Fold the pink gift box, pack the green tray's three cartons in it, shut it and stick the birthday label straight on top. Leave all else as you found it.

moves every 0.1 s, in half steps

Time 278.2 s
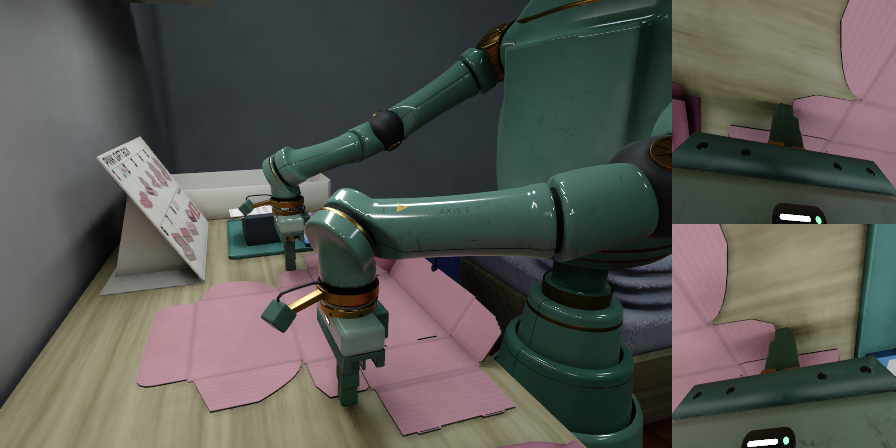C518 R474588447500600501474499596000e530519490 L502590350500600500473501596000e572521336

L496504509
hold
hold
R505502485 L495502508
R506498487 L494498506
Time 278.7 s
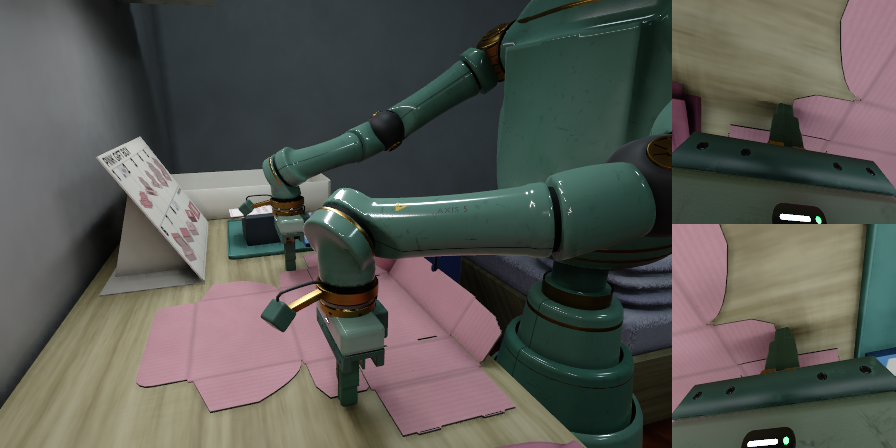C518 R474588447499600502474498596000e530519490 L502590350501600499473501596000e571521336

R506494487 L494492506
R504486488 L496486509
R504476488 L497478514
R505472485 L498472515
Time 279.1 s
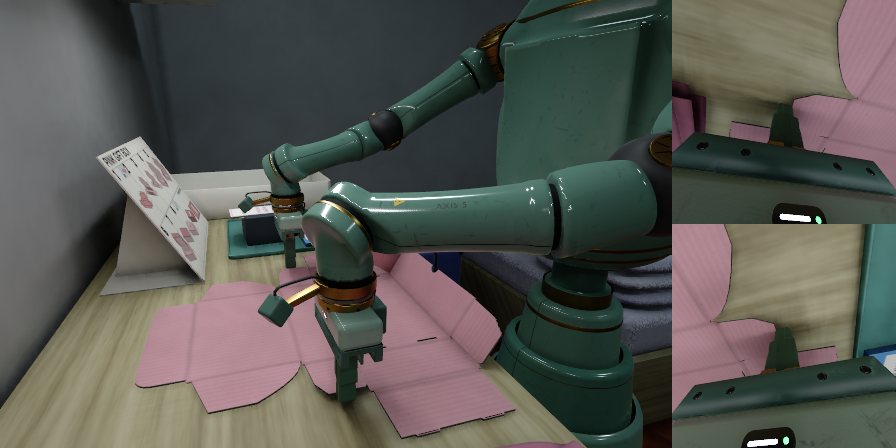C518 R474586446500600502473498596000e529519491 L501588350501600499473501596000e571520336

R506472482 L495470519
R508470479 L495470522
R509472476 L494470525
R507480477 L496478524
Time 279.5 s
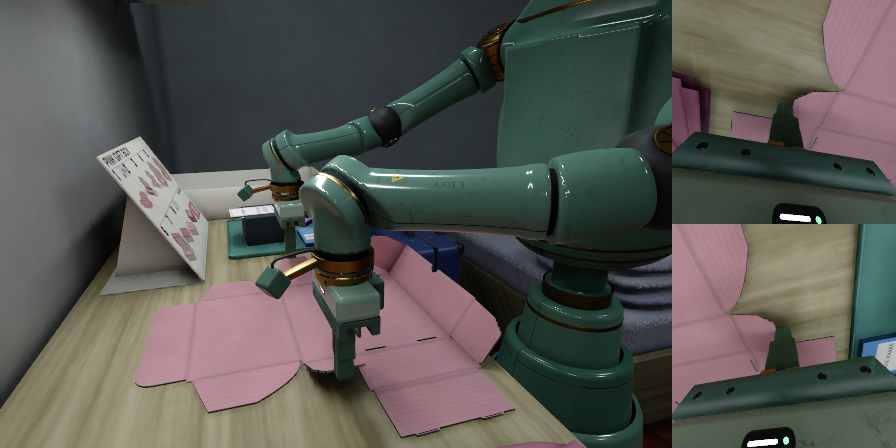C518 R474579444499600502473498596000e528517491 L501581352501600499472502596000e571518335

R501498497 L499498503
R495520519 L506520480
R493536527 L508536474
R496538521 L506540480
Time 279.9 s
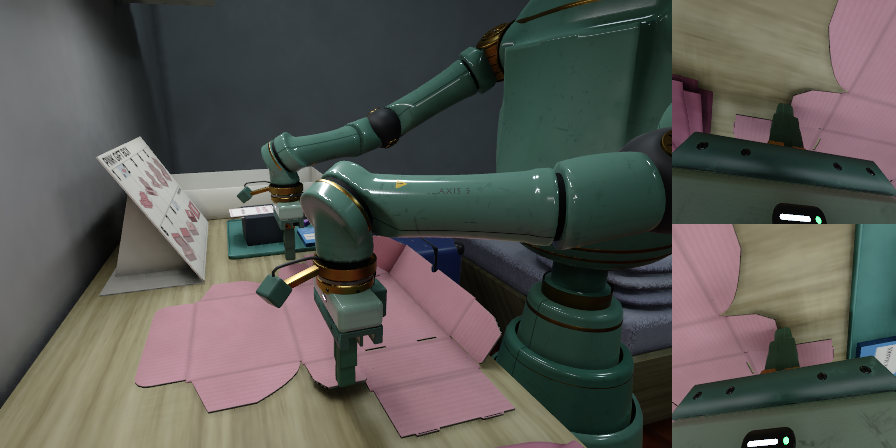C518 R474582447500600500473500596000e529518493 L501584349500600500473500596000e572519334

R501534509 L504532491
R502524499498500501500 L502522499
R502512492495500499500 L498512508504500502500
R504500488489500497500 L497502514512500504500
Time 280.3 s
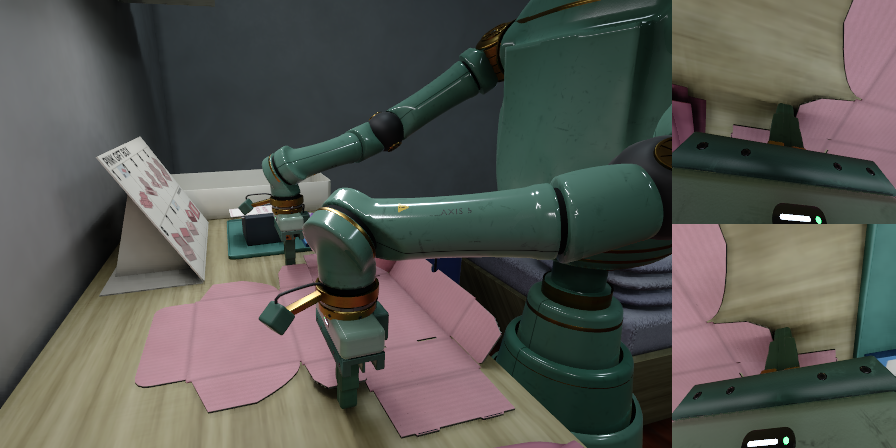C518 R474588447501600498473502596000e530520491 L502590349500600502473498596000e572521335

R504490488481500495500 L497490514520500506500
R504484488474500492500 L498482513526500508500
R506478482471502492500 L496478516529502508500
R506476480473502493500 L495476519526502508500
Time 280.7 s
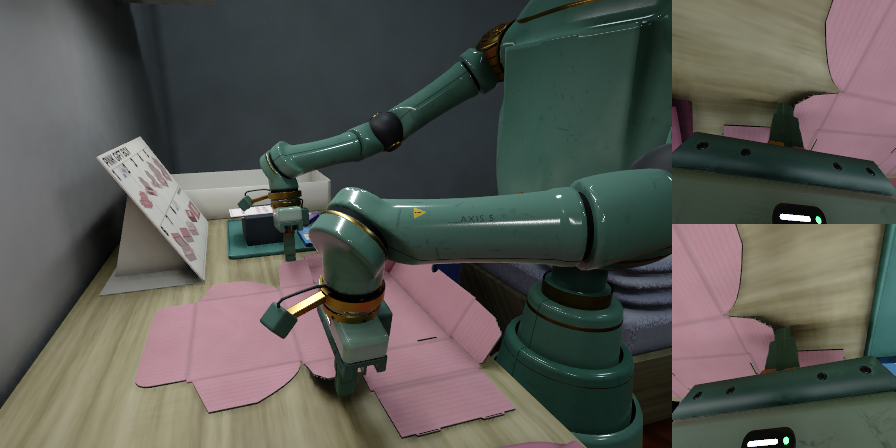C518 R474585444506598481474520595000e531520495 L501587352495598520474480594000e575521332

R508476474481500495500 L492476526518500506500
R511476468489500497500 L492478533511500503500
R512482462500500500500 L491482538500500500500
R510488466511500503500 L491486536488500496500
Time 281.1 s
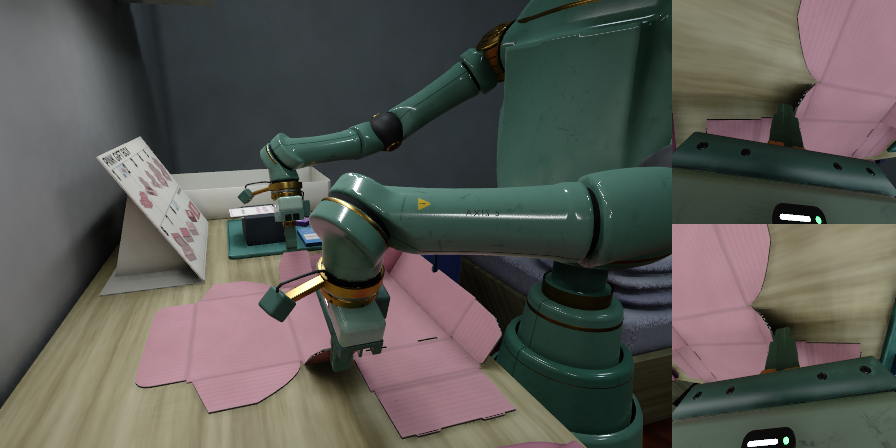C518 R476580439507596473474528593000e531520496 L499582357493596527474472593000e575521332

R510486463520500506500 L491484536480500494500
R513484459525500506500 L489484540477500493500
R516488448 L485488549
R516494441500500500500 L483494557500500500500
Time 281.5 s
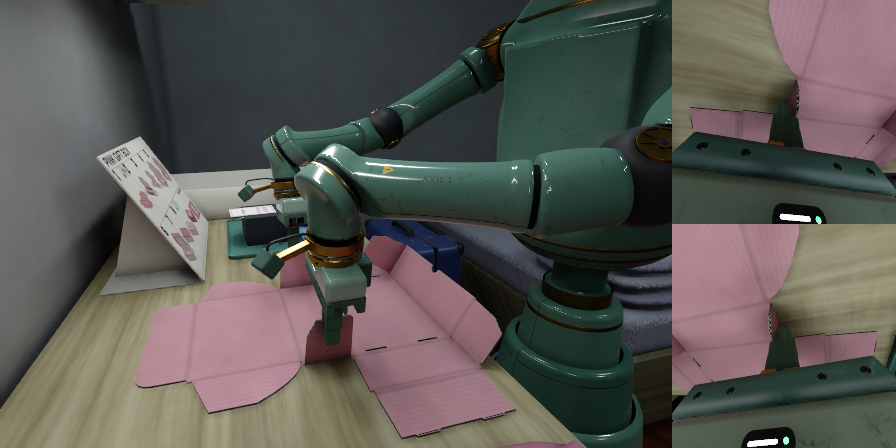C518 R478577429504599486474514596000e529518487 L497579366497599514474486595000e568518339

R517508443484500496500 L485508556515500505500
R515520451473500493500 L488520549527498509500
R515536458470500493500 L490534541530500510500
R511542465474500495500 L491542531526500508500
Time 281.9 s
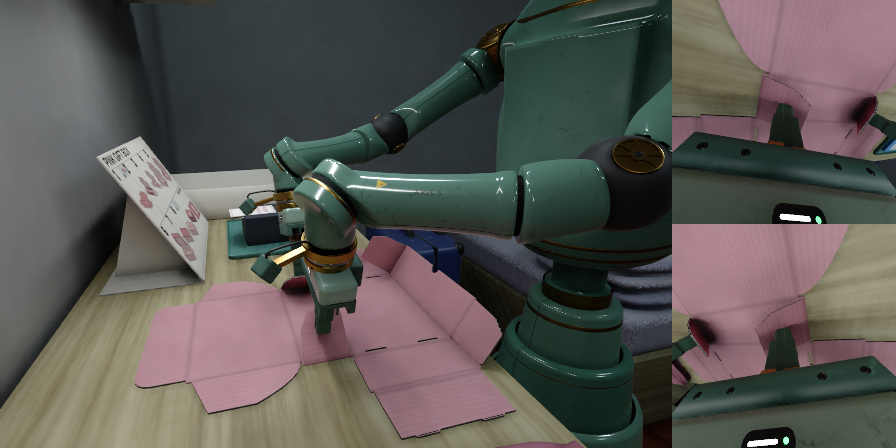C518 R482582418509595470475531592000e531521482 L494583378492595530475469592000e568522344

R506530482485500498500 L494530518515500505500
R501504497497500499500 L500506504504500502500
R502462511510496505500 L504470491492500498500
R508432516523488514500 L507444481482500494540
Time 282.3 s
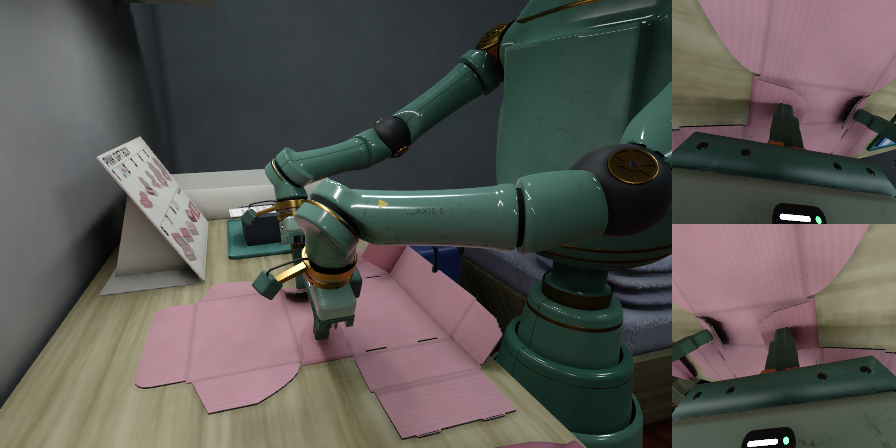C518 R482582417509594467474534590000e532522482 L493584379491594533475465590000e569523344

R522440510525476522500 L505440481474500492500
R537462496521462527500 L503448482471500492500
R545476489518454529500 L501456486470500490500
R548482487515452528500 L499464482469500491500
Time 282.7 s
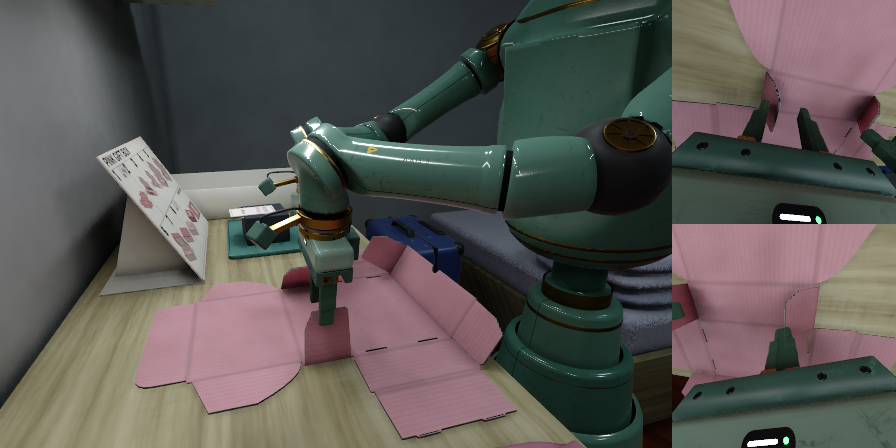C518 R489572416495599484446511584000e531521487 L494573375497599514473486595040e564516343

R548490487510448520500 L497482469475500494500
R549498484505444511500 L496506458484500496500
R547504485500444504500 L497538469
R546508486497444502500 L500558488497500499500
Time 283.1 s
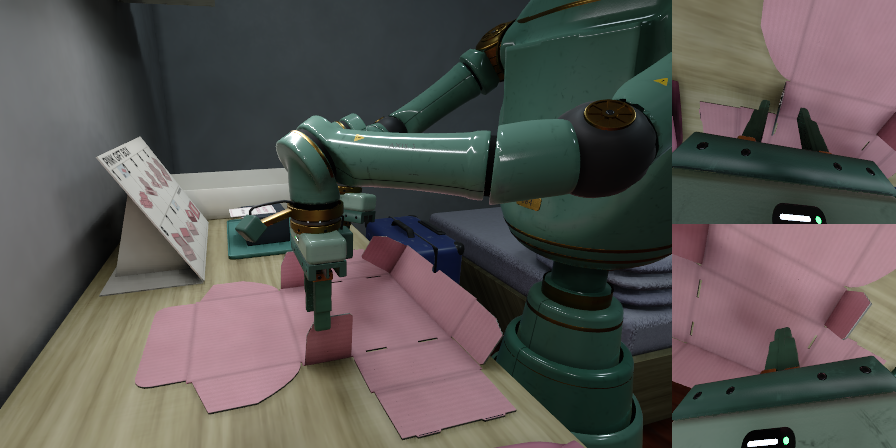C518 R500571413490598484416500555000e532523489 L493574368500600501473499596040e562514346

R548512490497444502500 L500542500
R548512490498446501500
R528506492497468499500
R510502497499490498500 L502500499
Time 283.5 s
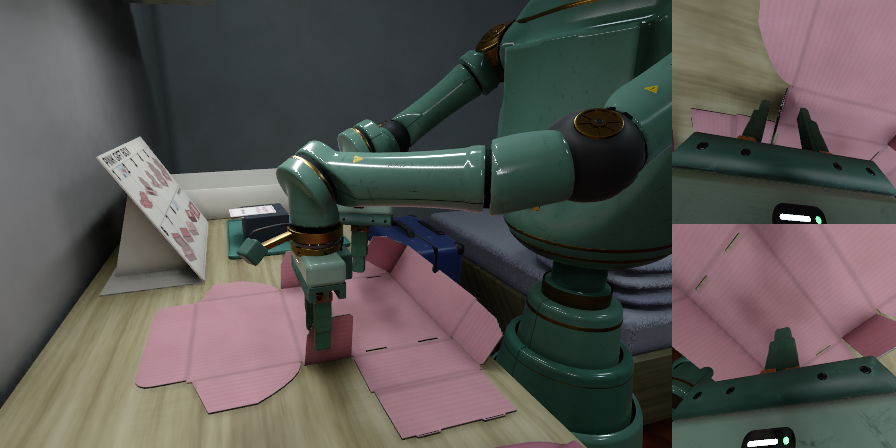C518 R508574411495598480402500522000e534525491 L493579368500600500473500596040e562515348

hold
hold
hold
hold
R503498501
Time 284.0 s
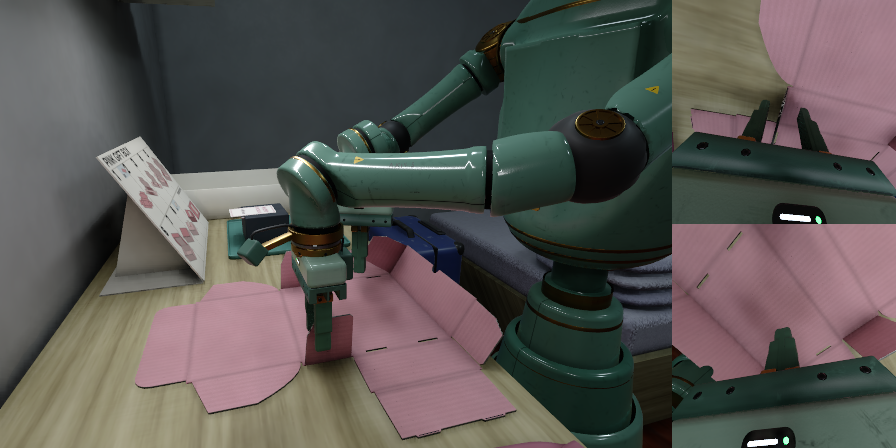C518 R508574411496598480402500521000e534525490 L493580368500600500473500596040e562515348

hold
R503498501
hold
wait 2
R526532496498494501500
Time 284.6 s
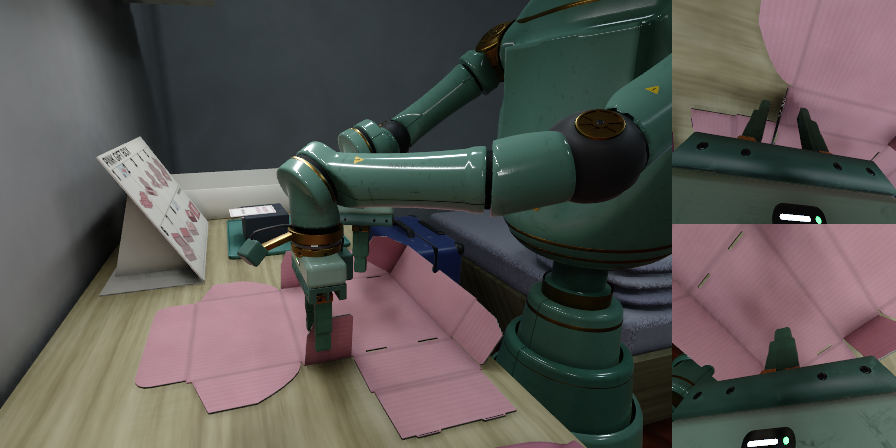C518 R509573411496598480402500521000e534525491 L493580368500600500473500596040e562515348

R549560492498490501500 L501498502
R538542493
R513512499
hold
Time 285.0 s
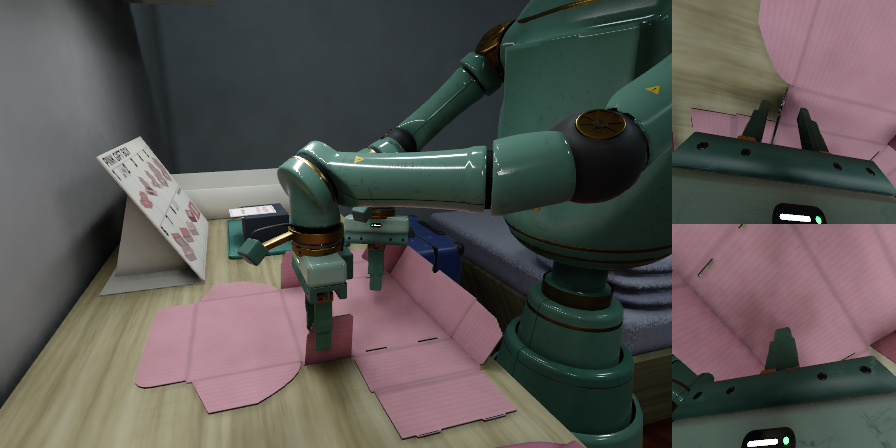C518 R516582410497598479401500517000e538530491 L493579368500600500473500596040e562515348

hold
R500512496 L501498497500500500480
R499524494 L501498497500502500460
R501522497
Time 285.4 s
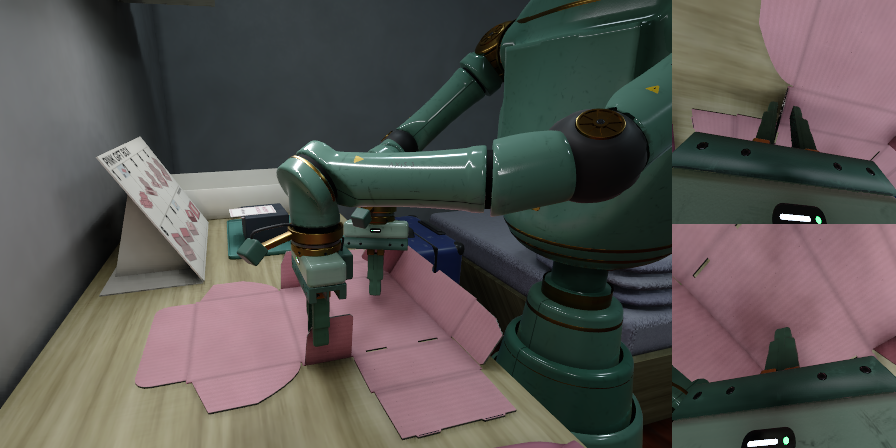C518 R515585409497598479401500517000e538531490 L493579368500600500474500597004e562515347

R502514499
R502508499
R502506499
R501506502
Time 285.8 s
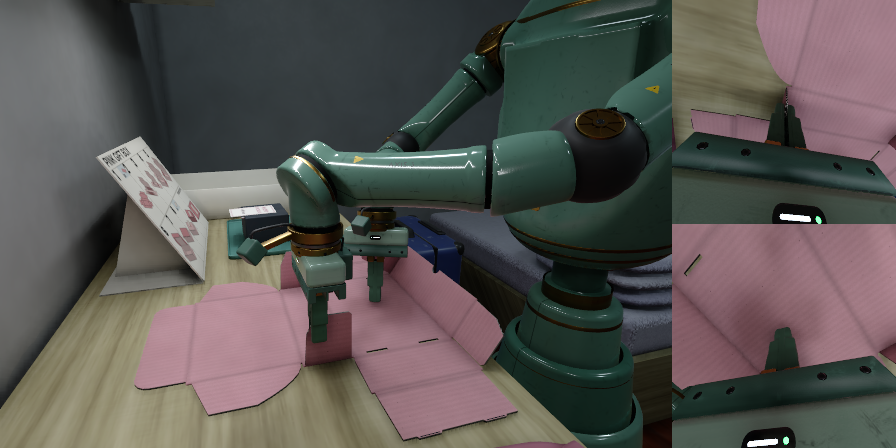C518 R515587409497598479401500517000e539531489 L493579368500600500474500597002e562515347

R501506502 L502498499499500503500
R501508502 L507494500497500514500
R501512502 L513490502492500526500
L515490502491500531500e544520445
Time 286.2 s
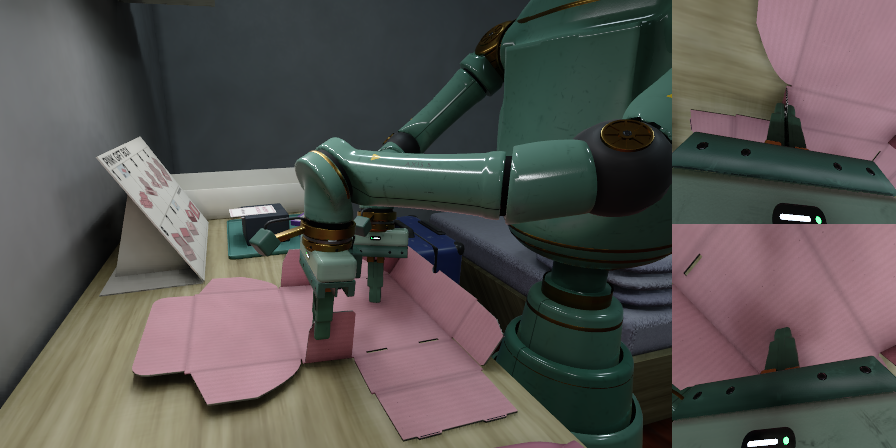C518 R515587409496598479401500517000e539531489 L494578368489599497474500597002e567518341

L516492504491500531500e543518451
L516496504491500531500
L519498505491500531500
L522500505492500529500
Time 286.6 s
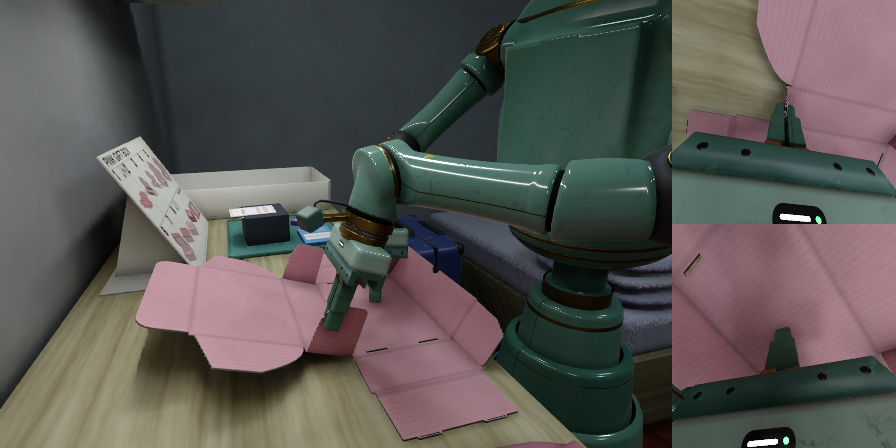C518 R515587409496598479401500517000e539531489 L497575369464593490474500597002e576522332

L525502506494500525500
L534504510495500515500
L543508513
L546514519
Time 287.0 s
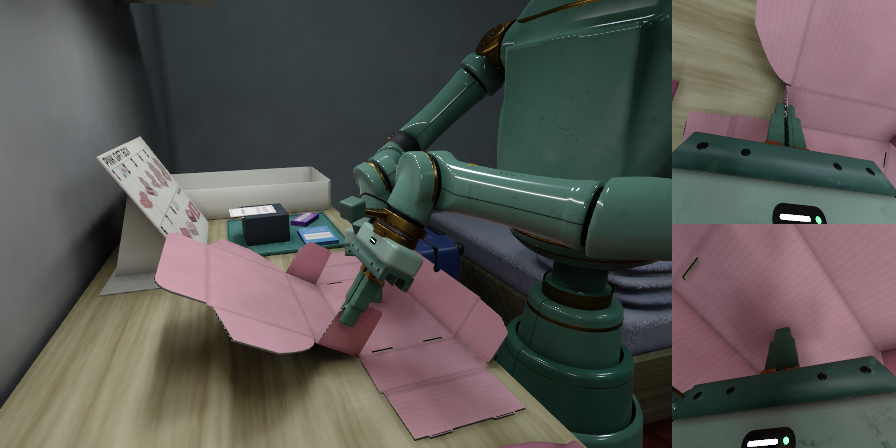C518 R516587409497598479401501517000e539531489 L502574369450585485472501596002e584526328

L547520520503504493500
L550528521
L550536521
L546544521
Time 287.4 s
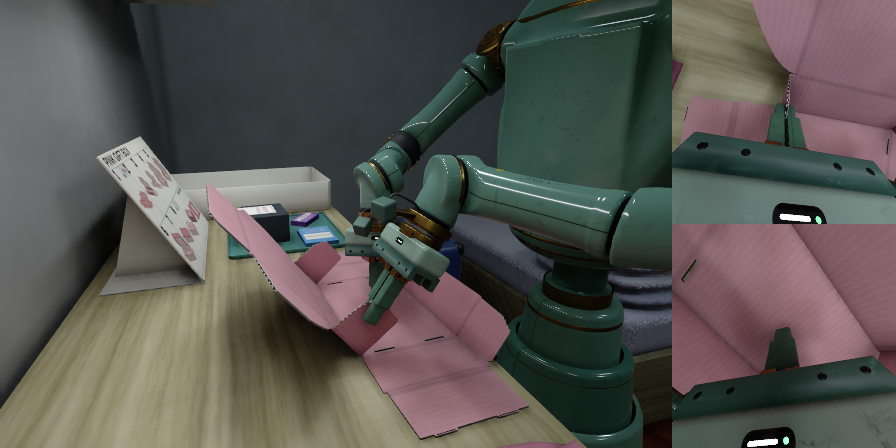C518 R516587409497598479401501517000e539531489 L510575371447583485472500596003e589529326

L542552519e513508499
L538558517
L529558513
L517548508
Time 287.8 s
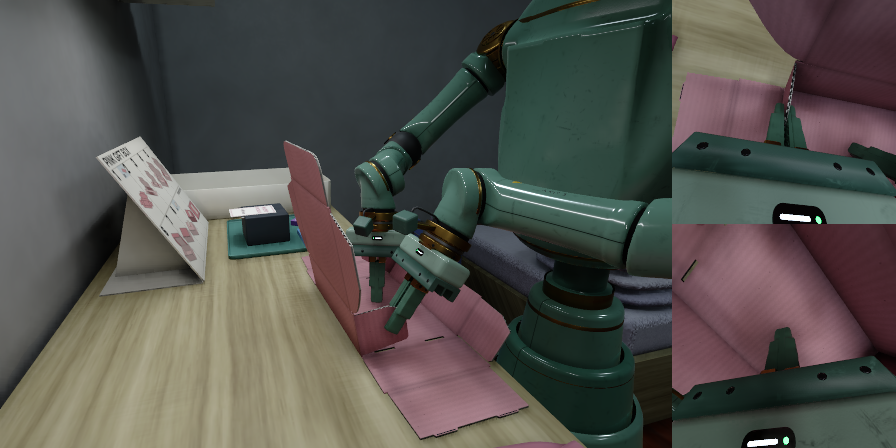C518 R516587409496598479401500517000e539531489 L518581374448584485472500596002e593531326

hold
hold
hold
hold
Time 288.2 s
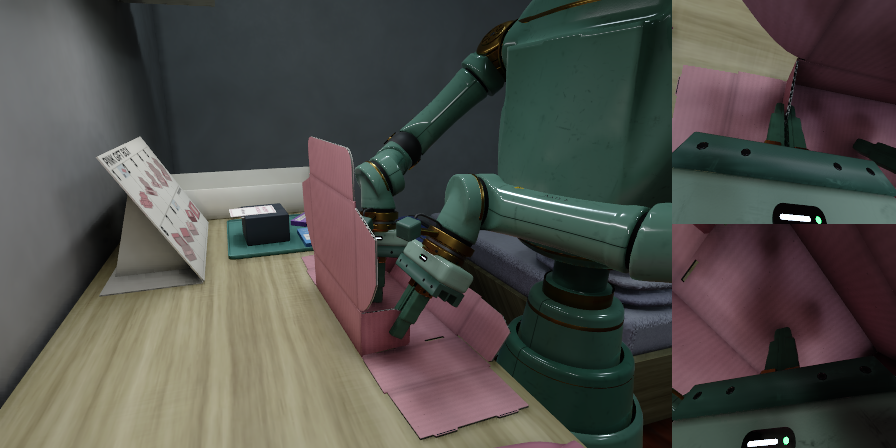C518 R516587409496598479401500517000e539531489 L519582374449585485472500596002e593531326

R497468507500498500500
R499426514500498500540
R499410522498508501540
R500420528497520502536
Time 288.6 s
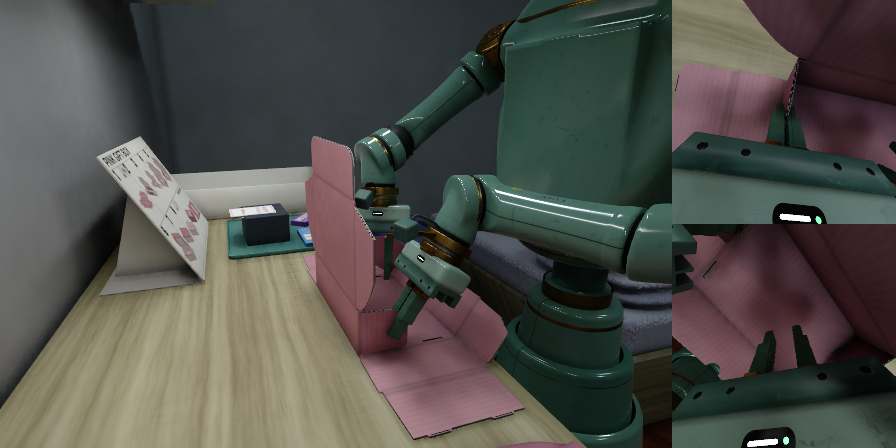C518 R516575412495598478402499519039e536527494 L518583374449585486473500596002e593531326

R498444532494534501500
R496468535492546502500
R495478538492550502500
R495478538493550504500
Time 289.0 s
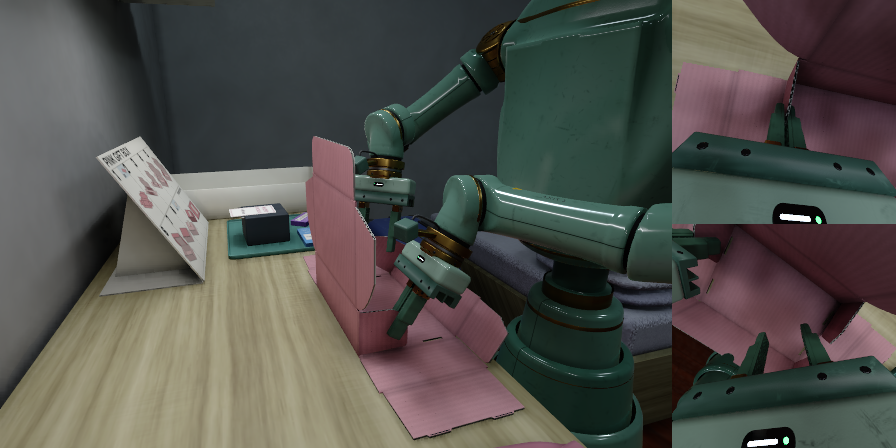C518 R516565420485596476413499548045e536525503 L518583374449585486473500596002e593531326

R495480538491550505500
R496486540491548505500
R499492540492550507500
R502498541493550511500
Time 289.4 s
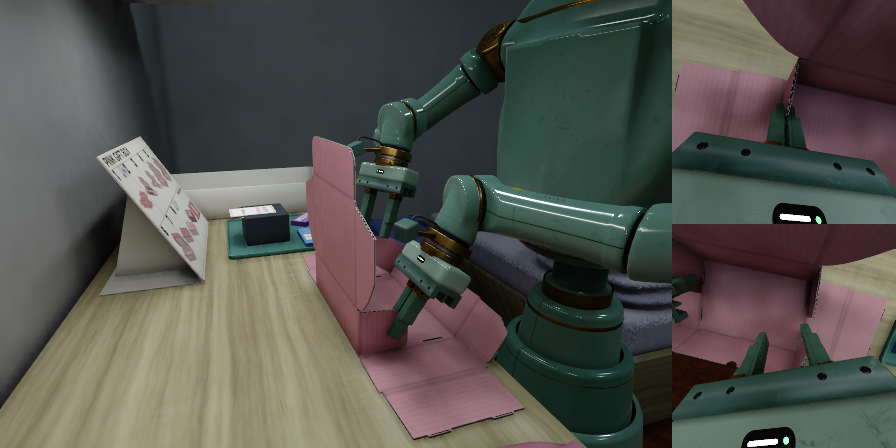C518 R516562429471593477437500578045e538525512 L518583374449585486473500596002e593531326

R503506543493548511500
R502516541493546511500
R499548529496534509500
R498572515499520505500
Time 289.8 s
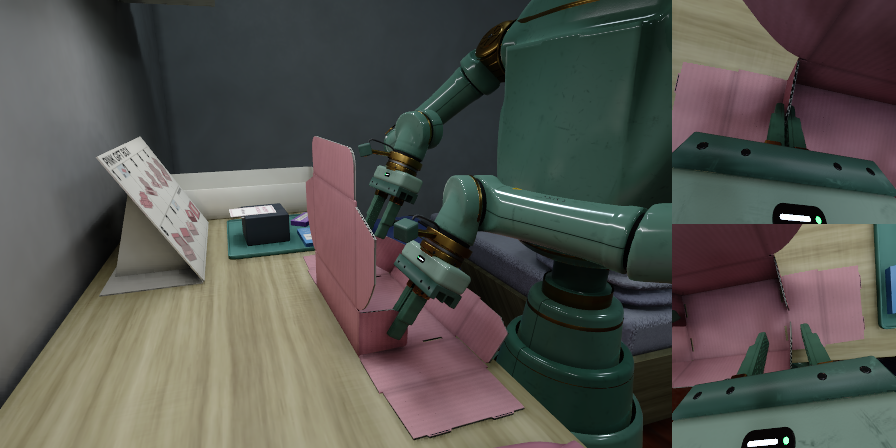C518 R517567437457589484466500594045e545529517 L518583374449585486473500596002e593531326

R499554505499508503500
hold
hold
hold
hold
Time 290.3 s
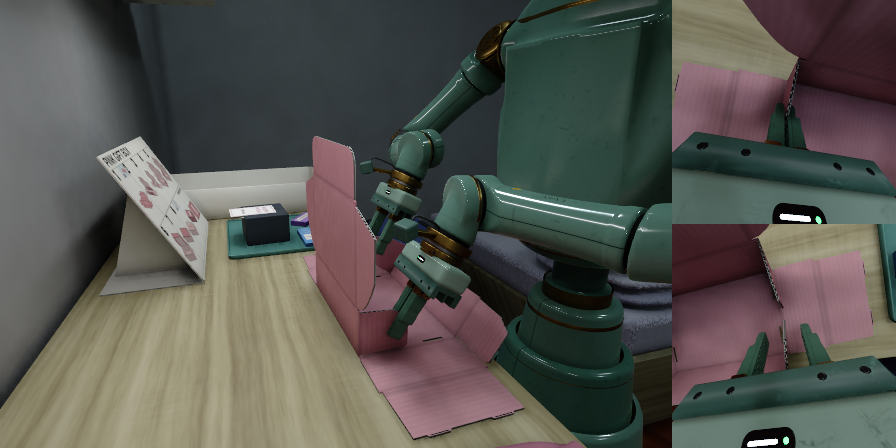C518 R517573438455588486470500595045e548531518 L518583374449585486473500596002e593531326

hold
R496502498
R495504499
hold
hold
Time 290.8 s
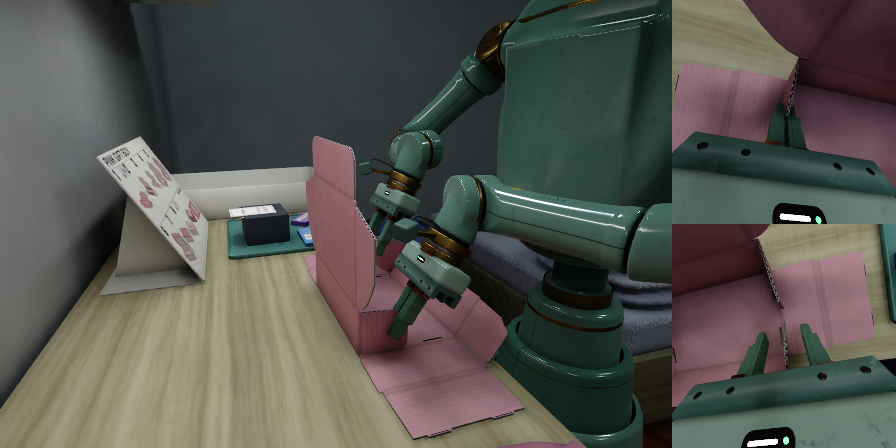C518 R516574438455588486470500595045e547531517 L518583374449585486473500596002e593531326

hold
R498518497500502500490
R500536496
R501542495500502500500
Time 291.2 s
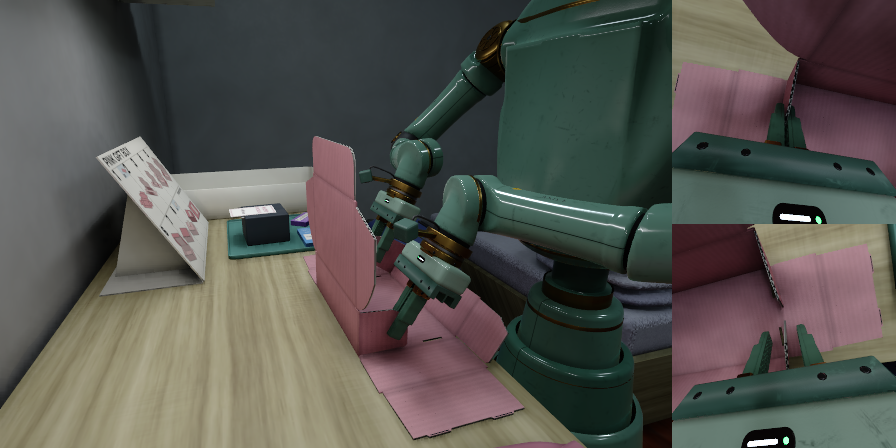C518 R516579437455588486471500596035e548533517 L518583374449585486473500596002e593531326

R500542496500502500500
R490534495
R480526494
R471518492
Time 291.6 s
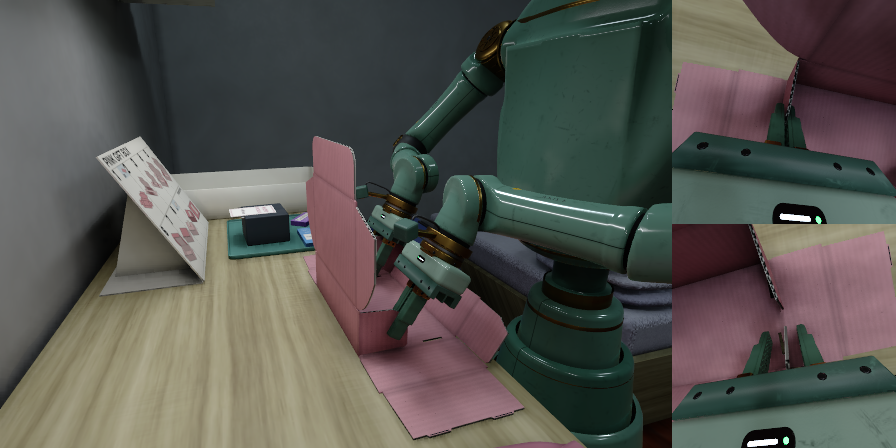C518 R513585436455588487471500596035e550534515 L518583374449585486473500596002e593531326

R467510492e484492489
R464512491
R464514491
R464516491499500503500
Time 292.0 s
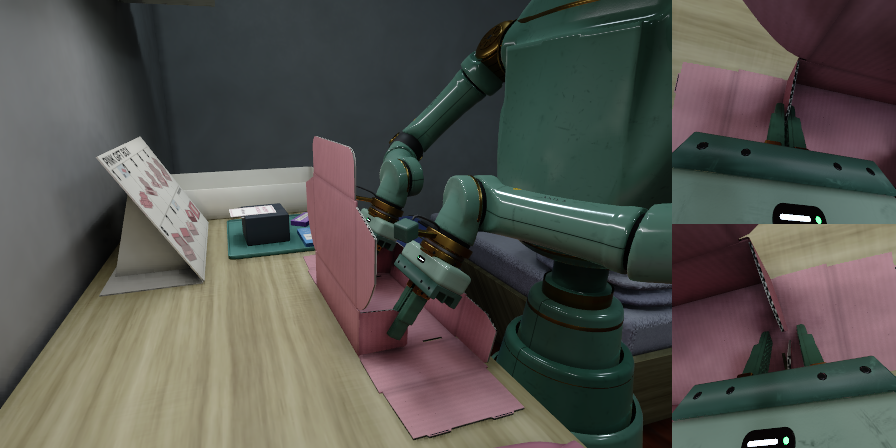C518 R506587434455589487471500596036e546533512 L518583374449585486473500596002e593531326

R467514492499500503464
R479512492499500503500
R488512491
R494512494
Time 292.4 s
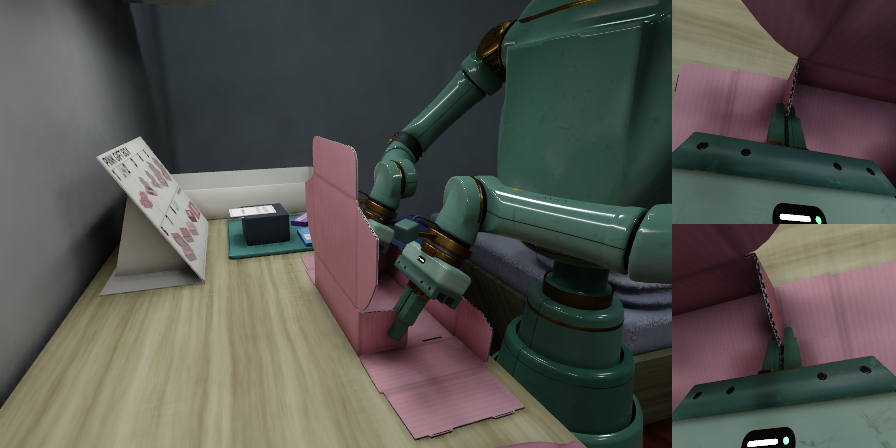C518 R503587432455588487471500596003e545533510 L519583374449585486473500596002e593531326

hold
hold
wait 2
R490512503498502501533
R490512506
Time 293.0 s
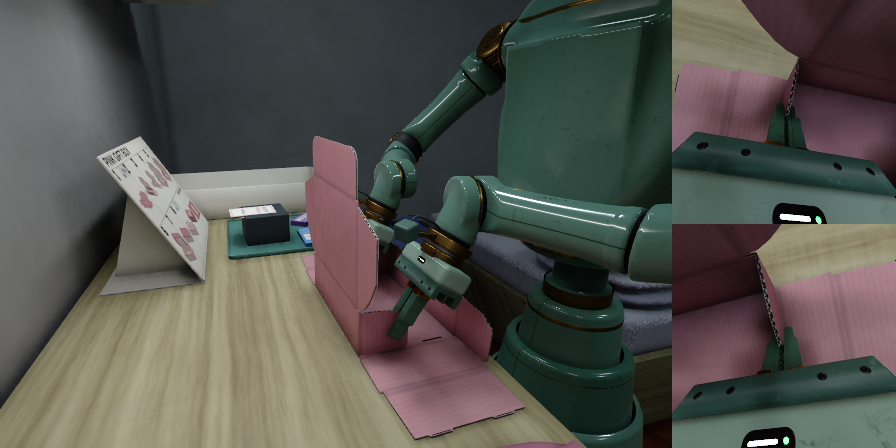C518 R503587432455588486471500596016e545533509 L519583374449585486473500596002e593531326

R492512507
hold
R487512506
R480512503501500502465
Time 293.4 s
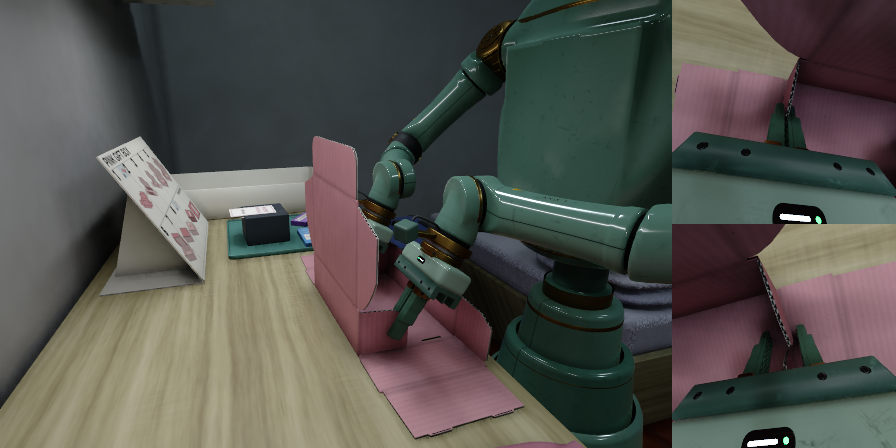C518 R502587432455588486471501596035e545533509 L518583374449585486474500596002e593531326

R482512501
R490514499
R498512492 L499516503
hold
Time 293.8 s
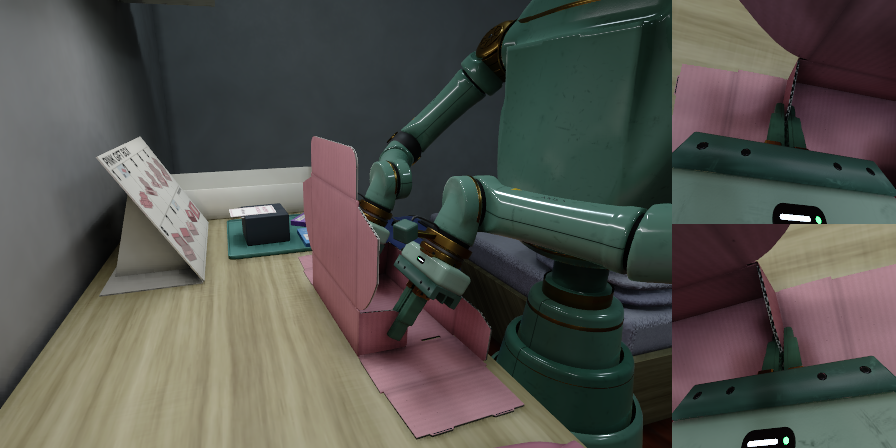C518 R501587431455588486471500596003e544532509 L518583374450585486473500596002e593531326

hold
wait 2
L497502499500500500500
hold
hold
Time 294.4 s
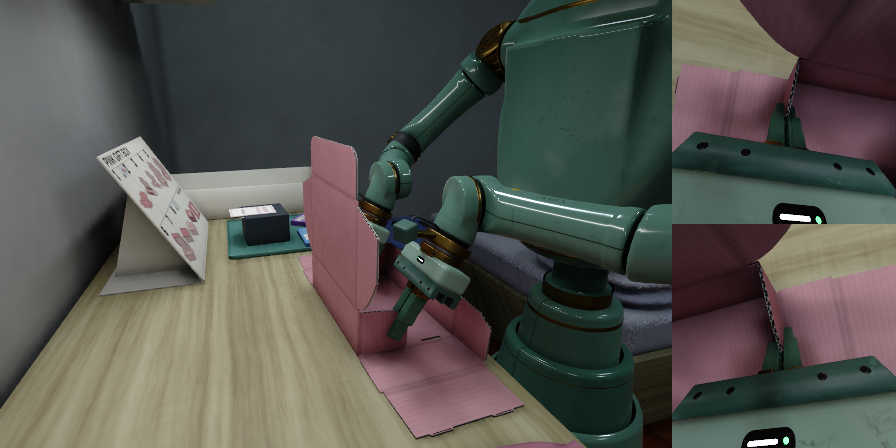C518 R501587431455588486471500596002e544532509 L518583374450585486473500596002e593531326

hold
L498502501500500500528
hold
hold
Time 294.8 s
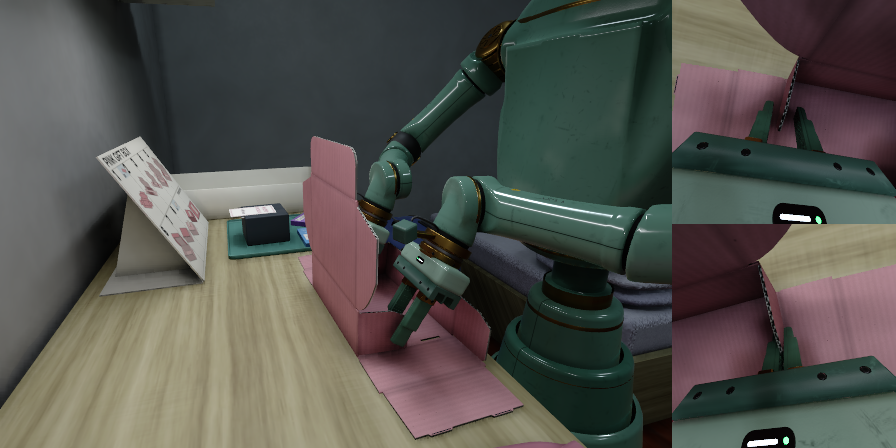C518 R501587431455588486471500596002e544532509 L518583374450585486473500596030e593531326

hold
L499500498
L511482503504500491500
L526458505506498482500
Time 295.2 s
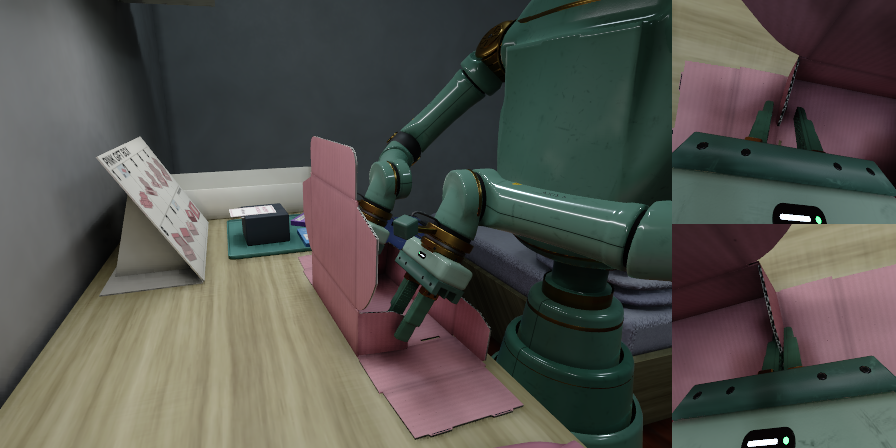C518 R500587431455588486471500596002e544532509 L520580375453588487473499596030e593531326

L534440505505494481500
L536432506505494481470
L549444503506500475500
L568462496508506467500
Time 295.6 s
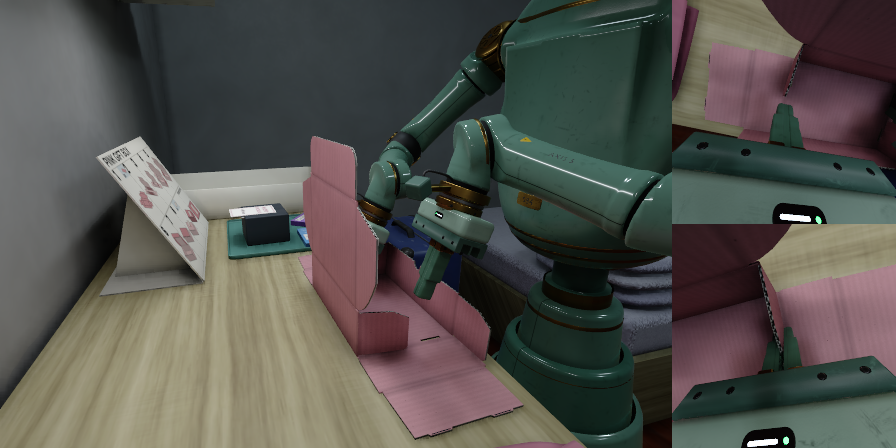C518 R500587431455588486471500596002e544532509 L531567375469595491472500596000e591528323

L581478491509510462500
L588490491509512462500
L584506496509512464500
L574526499507510470500
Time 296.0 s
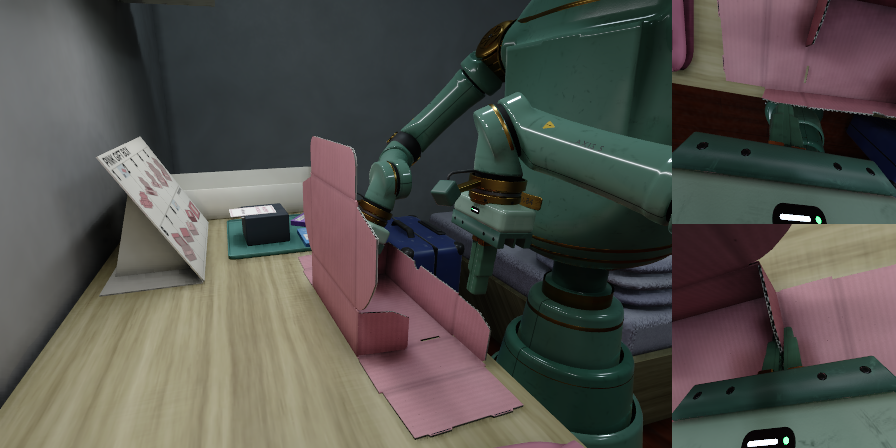C518 R500587431455588486471500596002e544532509 L549567374494600499480499598000e594522316

L551548499504506479500
L521568499
L484556489
L453524472
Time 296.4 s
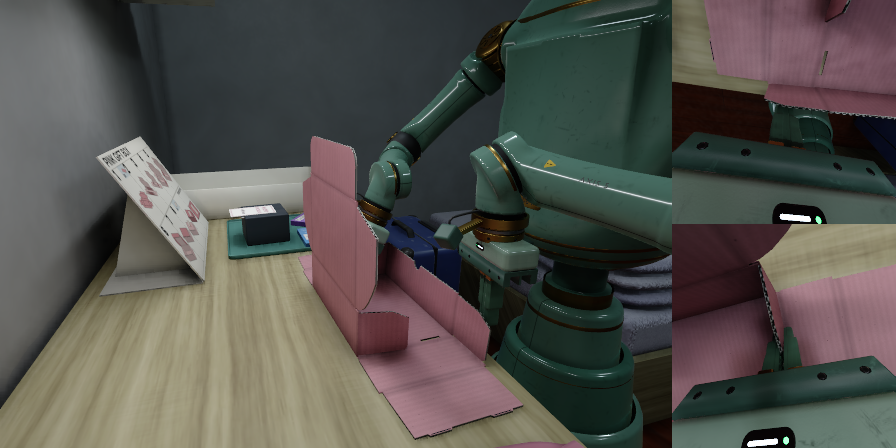C518 R500587431455588486471500596002e544532509 L551578372501600500482500598000e599526317

L434504477
L429500494
L431498518
L438498537
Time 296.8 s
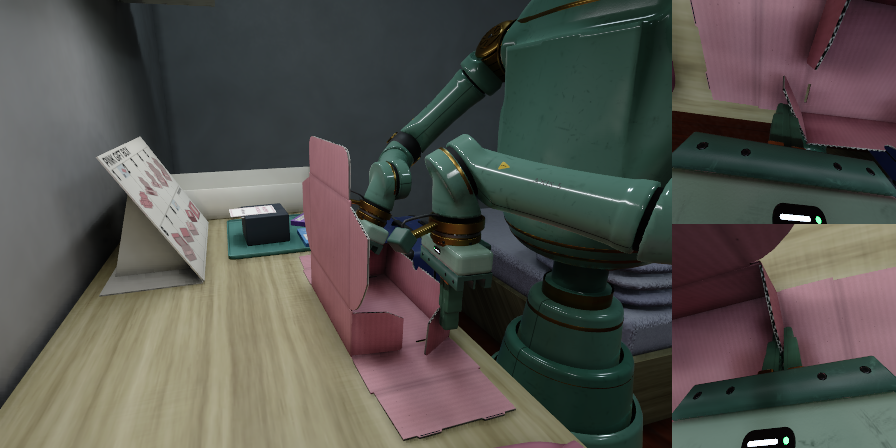C518 R500587431454588487472500596002e544532508 L537578373501600500482500598000e591526322

L455500553e456514550
L471500564
L495500569
L515500568
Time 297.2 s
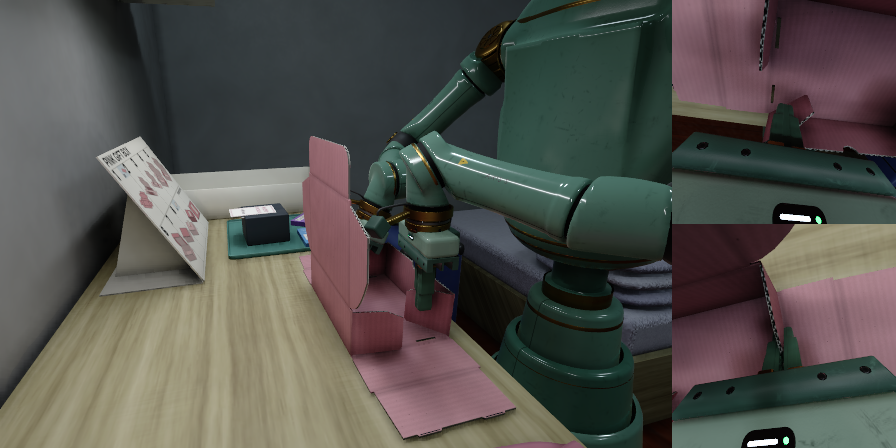C518 R500587431454588486472500596002e544532508 L533578387501600500482500598000e582528332

L520500549
L510500520
hold
hold
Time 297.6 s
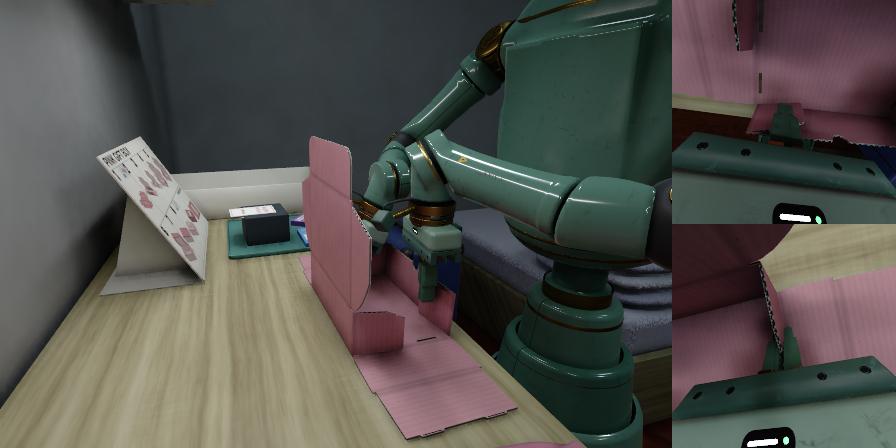C518 R500587431454588486471500596002e544532509 L535578391500600500482500598000e581529335

L489480486501500502500
R501512502 L480456475499498503500
R507512508500502500500 L481442476499494505500
R513512511500504500500 L489444478498492508500
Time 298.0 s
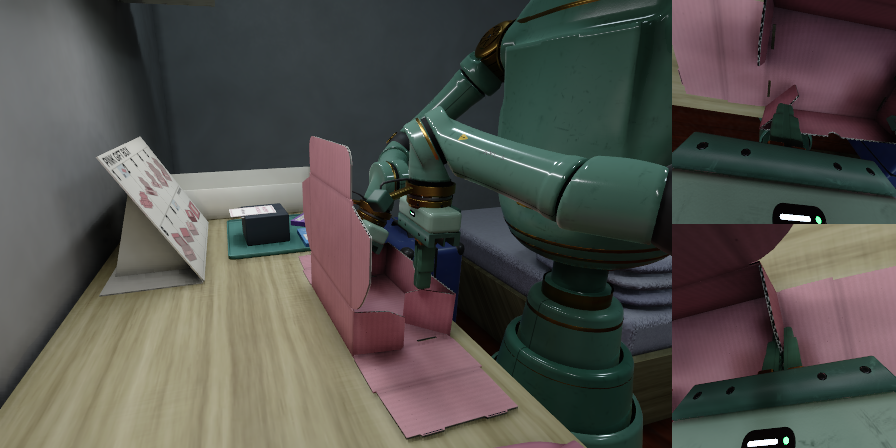C518 R500587432454588486472500596002e544533509 L531568387497600500479500598000e579524331

R518512515500506500500 L496466447497492511500e523484460
R521512515 L502490410497494511500e554498446
L506506394496496509500e569500440
R508512505 L507512395496498509500e570496446
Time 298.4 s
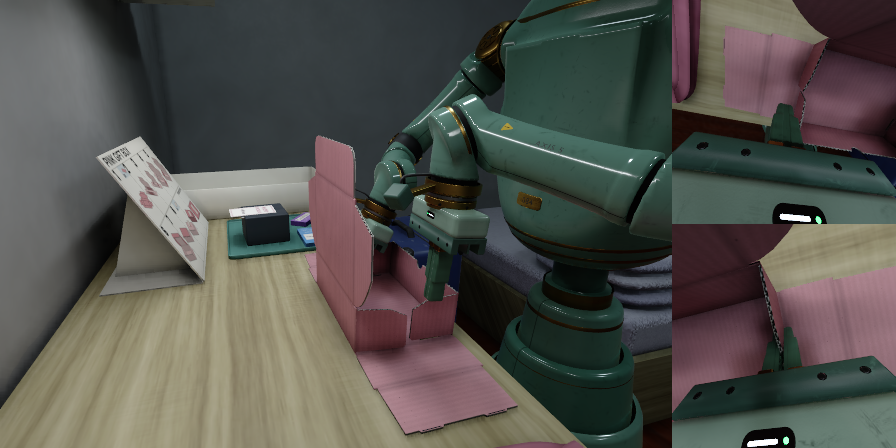C518 R503587433454588487474500597002e546533511 L532567367489599497475500597000e588522320

R505512504 L510524398498498508500e574496453
L514534400499498505500e574496460
L516540404498500504500
L517546408498500504500
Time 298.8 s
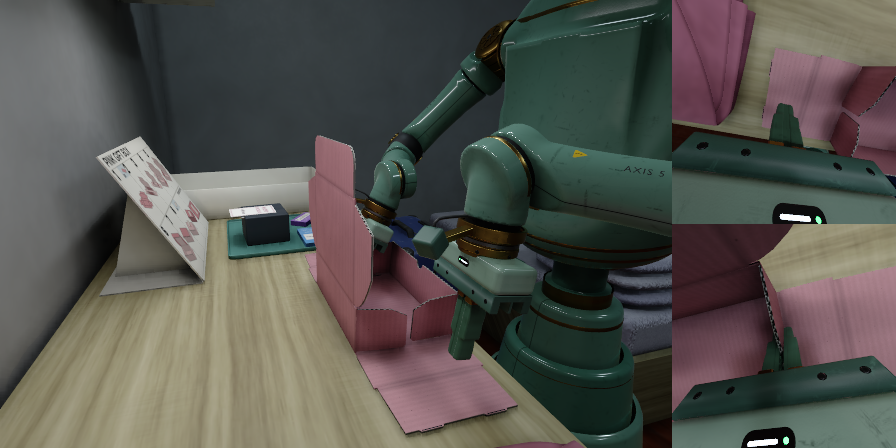C518 R503587433454588487474500597002e546533511 L535575345485599496474500597000e604521311

L513562424
L508572448499500503500
L504554476
L501530495
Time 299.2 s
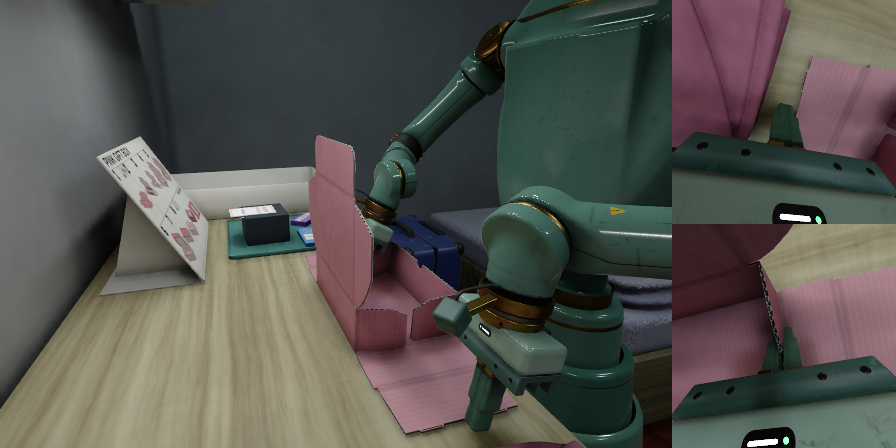C518 R503587433454588487474500597002e546533511 L536587336484599496474500597000e612522310

L501514502
L501510502
L498510501
L499508503
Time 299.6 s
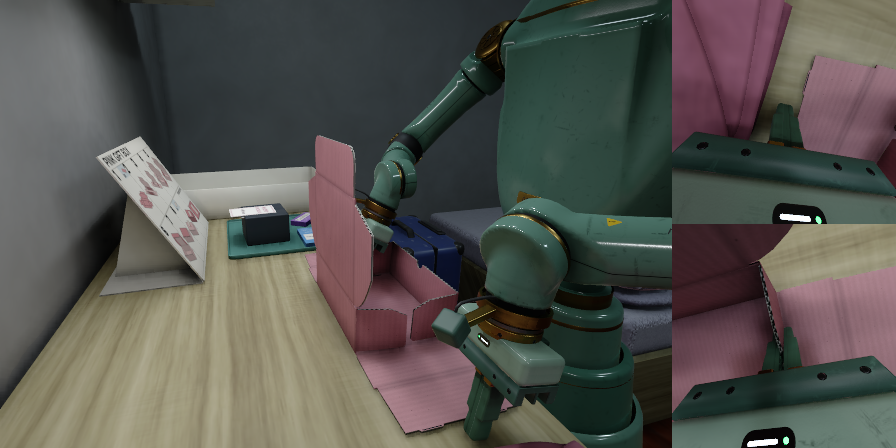C518 R503587433454588487474500597002e546533511 L536590336483599496474500597000e612523311

L501504502
L501504502
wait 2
L499504510
L496504516
L494504525
